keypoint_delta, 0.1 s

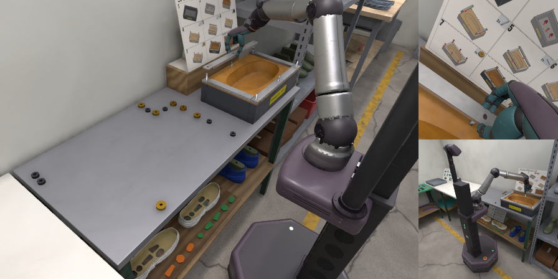R 147 523 1256, -3 100 -1, -82 -2 57, 25, tips 15 27 124, 23 66 125, 6 66 126, -10 43 56, -22 42 51. Base. Camera 1509, 4 64 77, 100 -7 0

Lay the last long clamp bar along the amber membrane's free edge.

R500506499488499509512500492t501519494i499490497m500490496r500499500l500500500 B500500500
